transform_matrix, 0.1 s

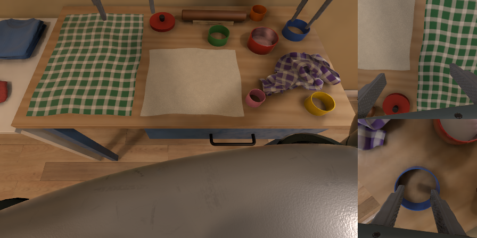R 621 -637 897, 0 0 -100, 84 54 0, 52. L 609 23 1042, 0 0 -100, 0 100 0, 128. Base. Head -13 66. Camera 114 -16 1350, 39 -9 -92, -22 -98 0
right matrix: -0.540 0.842 -0.001 0.621 0.842 0.540 0.000 -0.637 0.001 -0.001 -1.000 0.897; gripper: 0.052
left matrix: -1.000 0.000 -0.002 0.609 0.000 1.000 0.002 0.023 0.002 0.002 -1.000 1.042; gripper: 0.128
base: 0.000 0.000 0.000
head: -0.221 1.152

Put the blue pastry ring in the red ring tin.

right matrix: -0.539 0.842 0.001 0.620 0.842 0.539 0.000 -0.636 0.000 0.001 -1.000 0.869
left matrix: -1.000 0.000 -0.001 0.609 0.000 1.000 0.001 0.023 0.001 0.001 -1.000 1.042
